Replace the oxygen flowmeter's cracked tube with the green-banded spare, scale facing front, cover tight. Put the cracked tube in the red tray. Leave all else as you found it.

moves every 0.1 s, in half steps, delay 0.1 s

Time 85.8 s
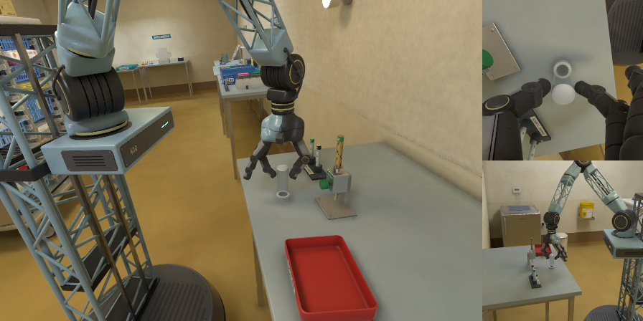C525 R522591419499600500404499527037t500469675i530602673m500530678r470602673e463434371

R510404498487500504500i500515489r500515489
R517398494481500507500i500512491r500512491
R523396497476500509500
R525394498474500510500i500503498r500503498e484472550
R526396492472500510500e493478545
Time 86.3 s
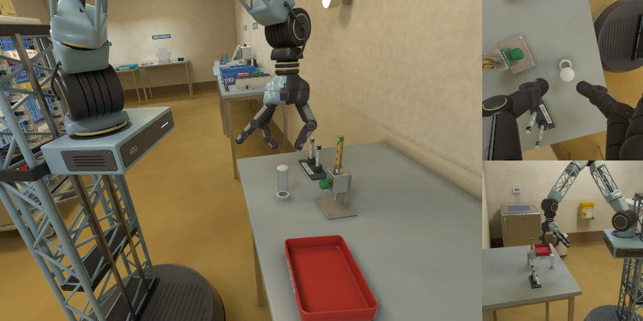C525 R525564417495599485404499527042t500466675i530623659m500531678r470623659e452421383

R530400488472500510500e501484545
R545410485472500510500e521496538
R558424480472500510500e540512528
R573454473470500510500e568532520
R582484468470500510500e587548515
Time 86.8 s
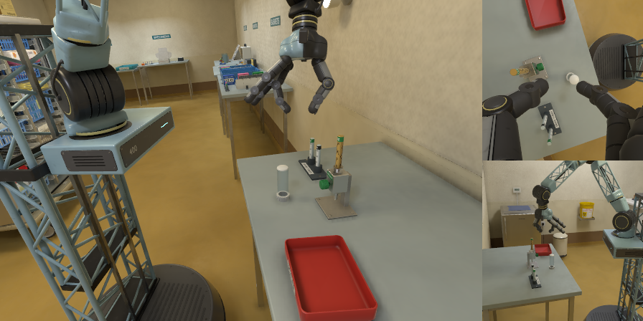C525 R536540413487592463404497527042t500466675i530624657m500531678r470624657e458422391

R581524470470500510500e603564514
R573556473471500508500
R556578478473500506500
R541584484477498505500
R524578489485498504500
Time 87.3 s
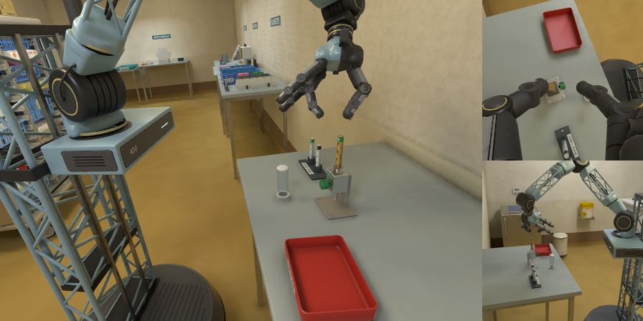C525 R552548406480581445404495528042t500466675i530624657m500531678r470624657e478436394

R513568494492498501500
R504552499e529532498
R500538500
R500522500
hold
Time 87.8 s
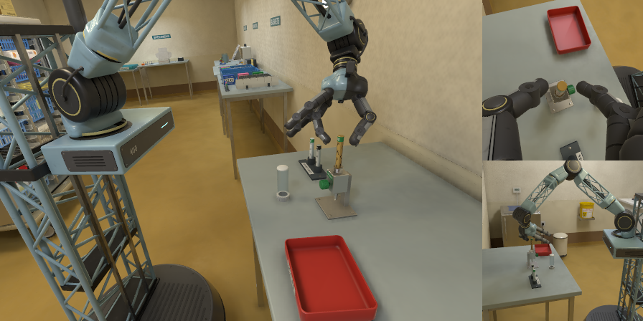C525 R556564404479576439404496528042t500466675i530624657m500531678r470624657e489446396

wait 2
R500500500
Rt500504500m500496500
R500500502500502500500
R500498502
Rt500504500m500496500
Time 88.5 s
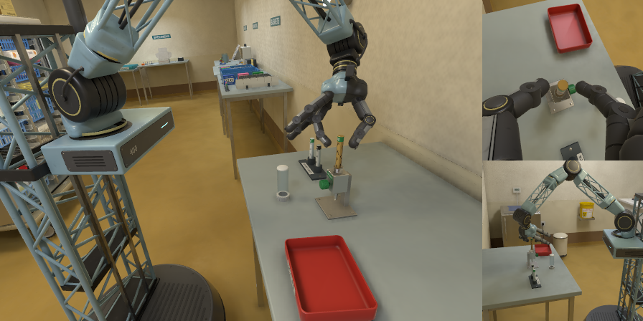C525 R556565405479577439404496528037t500469675i530624657m500529678r470624657e490447396

Rt500504500m500496500
R500500500m500496500
R502500500500502500500t500504500m500496500
Rt500504501m500496501
R500500500m500496501
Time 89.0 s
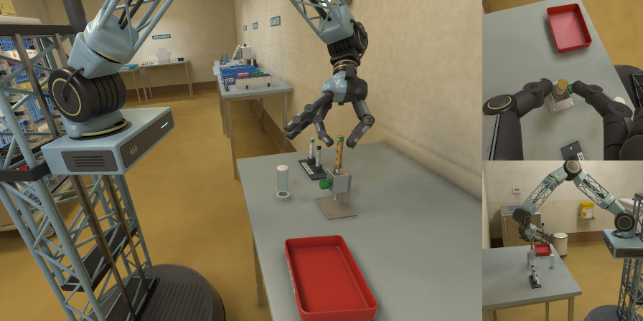C525 R556564405479577439404496529027t500473675i530624657m500524678r470624657e490447396

Rt500504500m500496500
R500498500500502500500t500505500m500494500
R500488500t500505500m500494500
R500478500t500505500m500495500
R499464496t500505500m500494500
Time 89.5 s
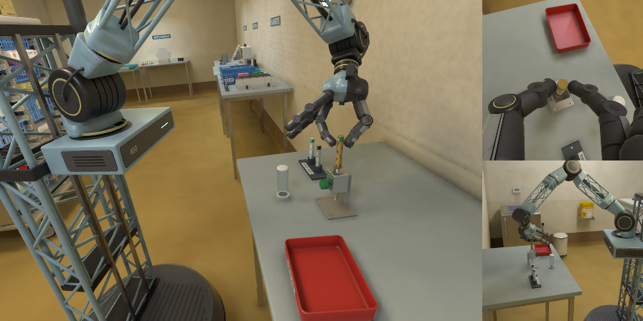C525 R556564405478577440405496530014t500479676i530624657m500517678r470624657e490447396

R496460489502500500500t500502499m500496498
R486468472509500497500t500504498i500497503m500492496r500497503
R477482452513500494500t500506497i500493506m500488494r500493506
R468498428519500493500t500507497i500493506m500488495r500493506
R464510418524500491500t500508497i500492506r500492506
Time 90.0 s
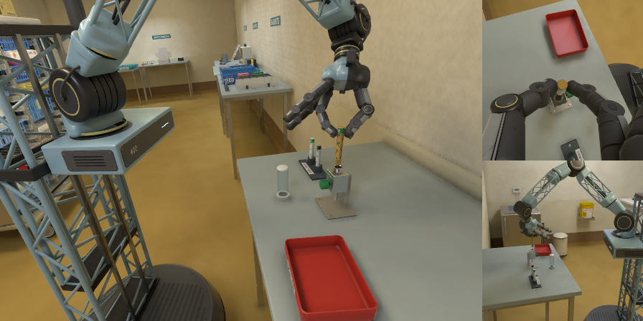C525 R554556400480580443405497530010t500481676i530622659m500515678r470622659e482439392

R461516411526500492500i500492506r500492506
R459516411528500490500i500492506r500492506
R461516413528500490500i500492505r500492505
R461516413526500490500i500492505r500492505
R462520415526500492500i500492505r500492505
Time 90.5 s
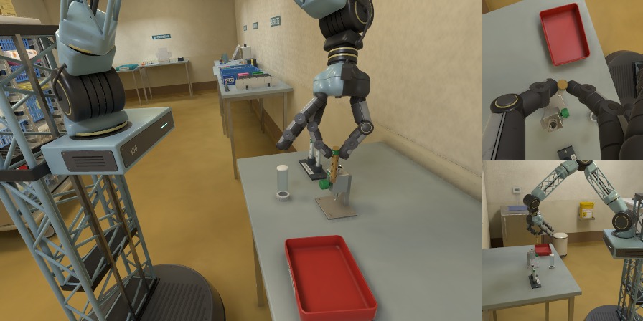C525 R544560378487592463404498529010t500481676i530610668m500514678r470610668e462431376

R462526415526500492500i500492505r500492505
R463536413528500490500i500493504r500492504
R463544413528498490500
R462550417528498490500
R467554426524500491500i500498501r500497501
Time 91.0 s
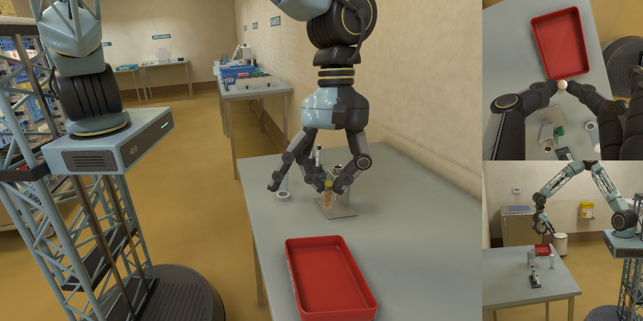C525 R533570354495599487404499528010t500481676i530599675m500514678r470598675e442434353

R472552443519500493500
R483548465513500496500
R493534483507500497500
R499518494
hold
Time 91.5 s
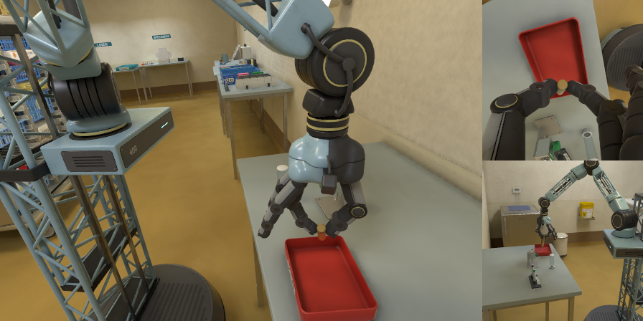C525 R529581344500600500404500528010t500481676i530598675m500514678r470595676e437441342

hold
hold
R500514500e503512490
R502532500
R502550498
R503556496
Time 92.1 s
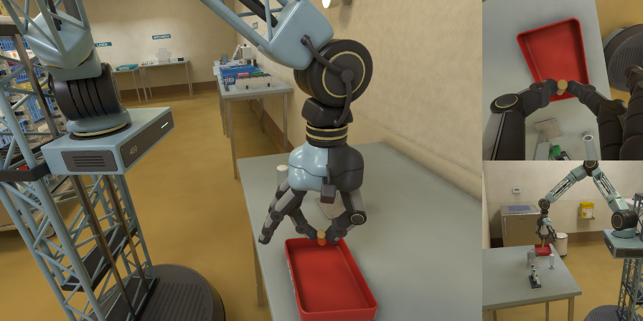C525 R529585344500600500404500528010t500481676i530598675m500514678r470595676e438444340

R499554492
R498544486
R495536481
R495530481
R495530481
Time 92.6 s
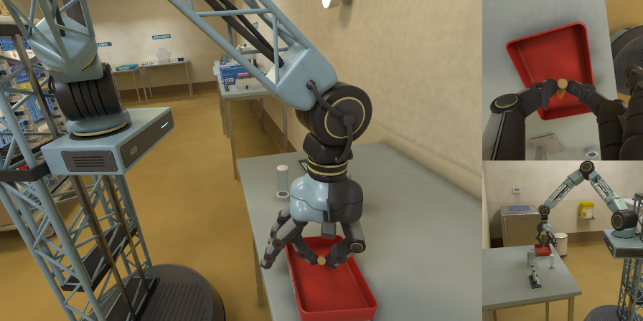C525 R528597341500600500404500528010t500481676i530598675m500514678r470595676e442451336

R495530481
R496530485
R496532489
R497528491
R499520496
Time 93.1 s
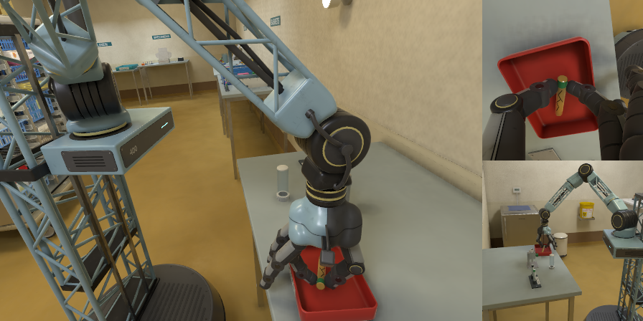C525 R527605337500600500404500528009t500481676i530598675m500514678r470595676e444456333

R500510498
R500504500
hold
hold
Rt500504498m500495498
Rt500499500m500499500
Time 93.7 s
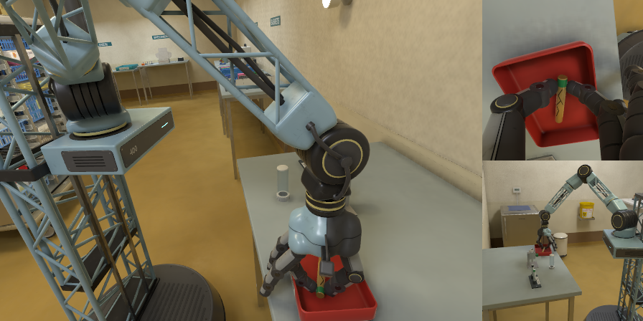C525 R527608336500600500404500528009t500481676i530598675m500514678r470595676e445458332

Rm500501500
Rt500499500
R500500500500502500500t500499500m500501500
R500496500t500499500m500501500
R500478500t500495500i500502499m500506500r500502499
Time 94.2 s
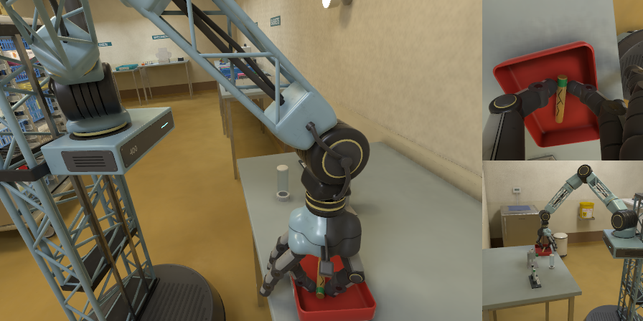C525 R527608336500600500404500529013t500479676i530598675m500516678r470595676e445457332

R500456502t500492500i500514492m500509500r500515492
R499430506t500493500i500516490r500520489
R502414512500502500500t500496500i500516490r500520488e468454522
R506406527500504502500i500513490r500515489e471450528
R508404540500506502500i500511491m500501500r500510492e478448537
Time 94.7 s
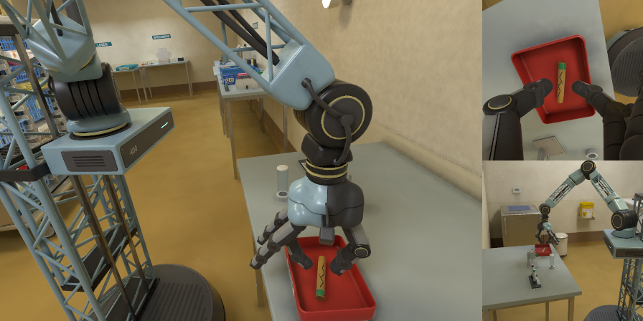C525 R527592338500600500405500530029t500472676i530615665m500525678r470616665e440450336

R511404550502506502500i500506495r500507494e483446546
R512404556502508502500i500505496e485446548
R513406559502508502500i500505496
R513406559502508502500i500504496
R511406558502508500500r500501499
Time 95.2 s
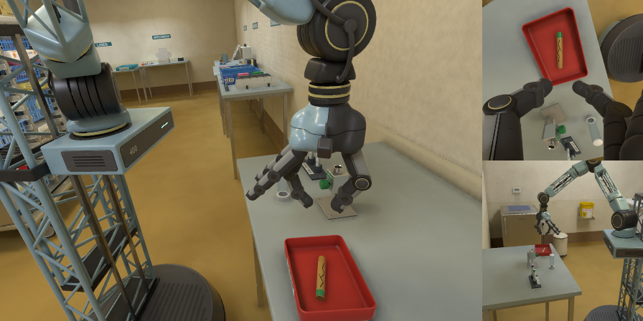C525 R531565353499600500407499537030t500472676i530622659m500525678r470624658e434433351

R511406558502508500500i500503497
R513412563502508502500i500504496
R516422571502508502500r500502498
R518438582502506502500
R520452594500506502500i500505496
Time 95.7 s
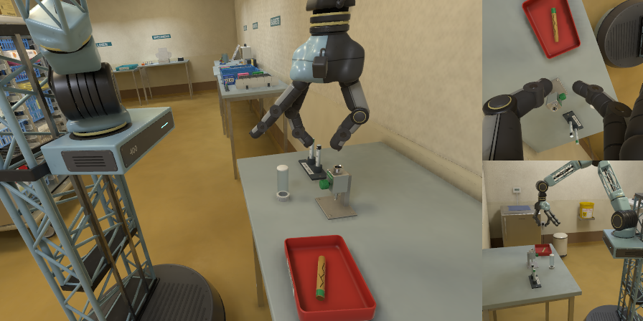C525 R534545368499600501410498543030t500472676i530621660m500525678r470623658e432424362

R521462600500508502500
R523466605502508500500i500503497
R521468604502508500500
R521474604502508500500
R522486607502508502500e534500527
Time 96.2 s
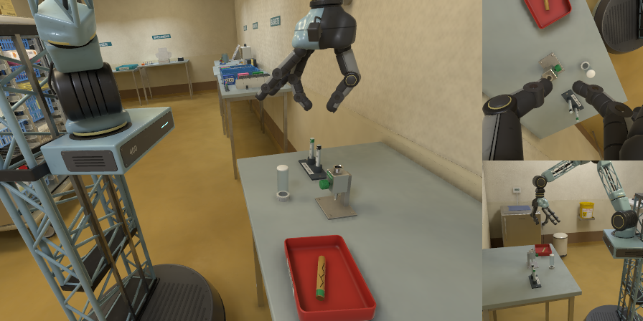C525 R540535397498600501413498550030t500472676i530625657m500525678r470623659e438418376

R522500607502508502500
R523514605502508500500
R522522607502508500500
R522524609502508500500
R523528605502508500500
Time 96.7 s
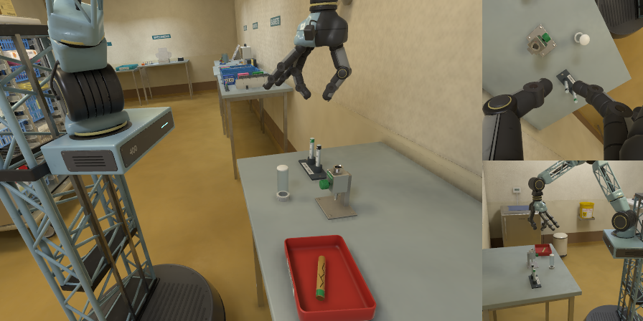C525 R545538422496600502417496556030t500472676i530625657m500525678r470623659e448420382

R521534600502506500500
R518542594502506500500
R518560584502508500500
R515576573500508500500
R514586567500508500500
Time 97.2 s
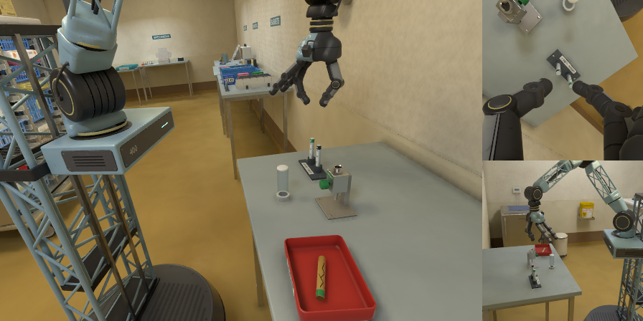C525 R551552448495600502422495562030t500472676i530625656m500525678r470623659e468428392

R512588565502508498500
R511590562502508498500e565548524
R511590560502508500500
R512588556502506500500
R509582546500506498500
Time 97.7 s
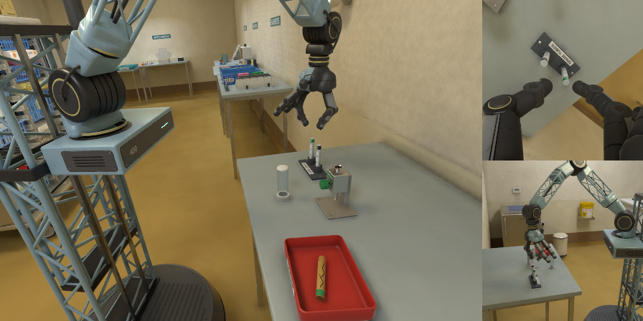C525 R554575464495600504426494567030t500472676i530625656m500525678r470623659e485441399

R506572529500504498500
R504562515
R501548504
R500534500
R498518500
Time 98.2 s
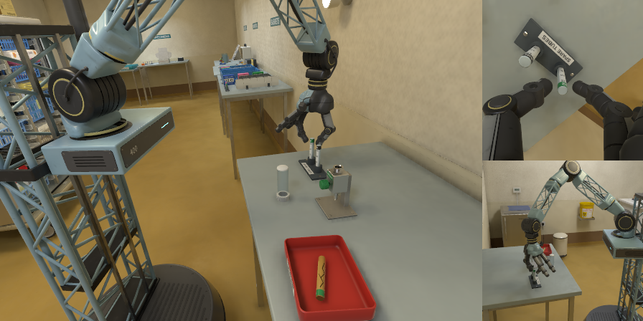C525 R555590469495600504427494569030t500472676i530625656m500525678r470623659e493448404

hold
hold
hold
hold
Rt500502500m500498500r500502498
R500500500500502500500t500505500m500495500
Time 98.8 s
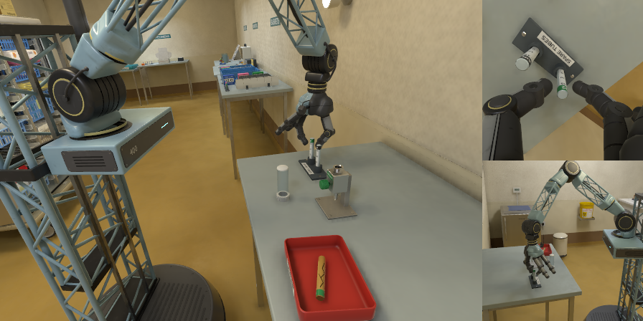C525 R555591469496600504427494568030t500472676i530625656m500525678r470623659e494449404

Rm500495500
Rt500505500m500495500
Rt500505500m500495500
Rt500505500m500495500
R500498500500502500500t500505500m500495500
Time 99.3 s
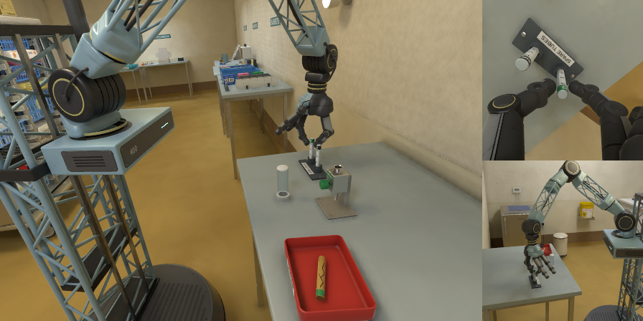C525 R555591469496600504428494569016t500479676i530625656m500519678r470622659e494449404

R500496500t500505500m500495500
R500486500t500501500m500497499
R500474500t500504498i500496503m500492496r500501499
R500458498t500507497i500493506m500486494r500496503
R499446496t500509496i500493506m500486494r500493506
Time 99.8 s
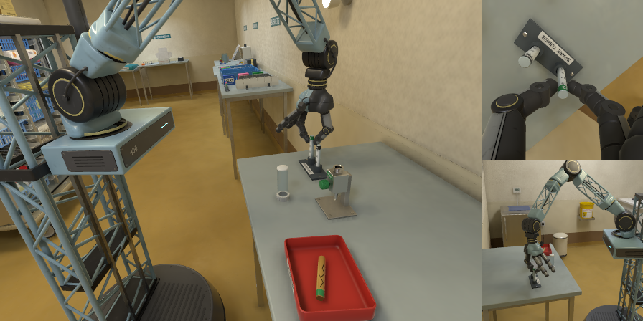C525 R555587469496600504429494570011t500481676i530623658m500515678r470621660e492447404

R500434484t500510496i500492506m500486494r500492506
R500428472i500492506r500494504
R500418460i500492506r500495503
R499414451i500492505r500493504
R500416443i500492505r500492505
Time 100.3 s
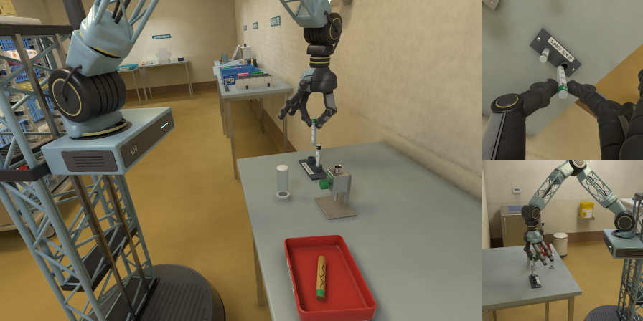C525 R555569462496600504428494570009t500482675i530612667m500515678r470610669e483438400

R502424436i500492505r500492505e451470462
R501438425i500492505r500493504
R503452413i500492504
R502466405
R501478401i500495502r500498501
